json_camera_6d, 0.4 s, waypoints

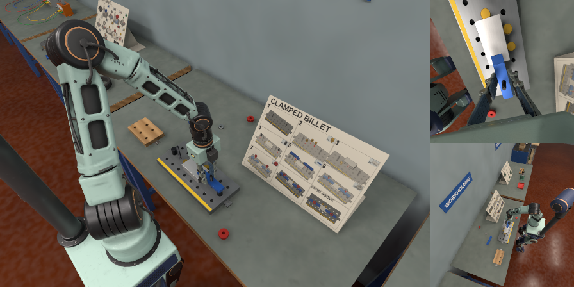R -25 117 983, 7 69 72, 74 -52 43, 27. Base. Camera 869, -7 -68 -73
{"arm": {"position": [-0.025, 0.117, 0.983], "rotation": [-0.672, -0.505, 0.542, 0.737, -0.525, 0.426], "gripper": 0.027}, "base": [0.000, 0.000, 0.000]}

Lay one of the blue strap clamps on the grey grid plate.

{"arm": {"position": [-0.025, 0.117, 0.983], "rotation": [-0.672, -0.505, 0.542, 0.737, -0.525, 0.425], "gripper": 0.042}, "base": [0.000, 0.000, 0.000]}
